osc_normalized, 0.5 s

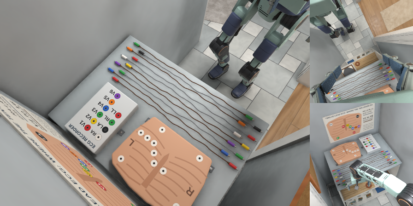R 369 231 279, 0 1 -100, 0 100 1, 138. Base. Camera 979 381 828, -20 -34 -92, -79 60 -5

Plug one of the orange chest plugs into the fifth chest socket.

[0.316, -0.366, -0.073, 0.000, 0.000, 0.000, -1.00, 0.000, 0.000, 0.000]
